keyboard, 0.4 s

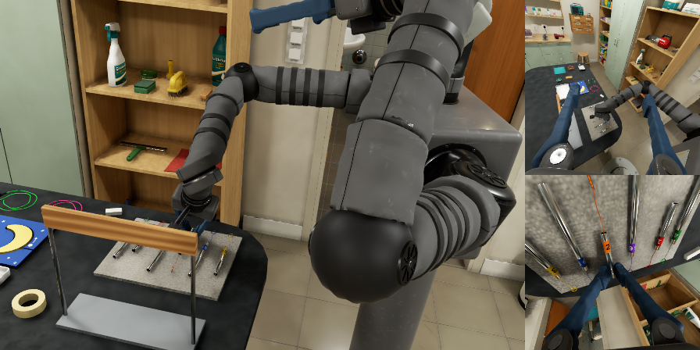R -127 716 952, -13 90 41, -96 -21 18, 8. L 53 141 742, -67 36 65, 70 1 72, 124. Camera 740, 4 49 87, 100 -7 0

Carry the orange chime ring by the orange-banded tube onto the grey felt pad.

R> d1 f2 w3 x8
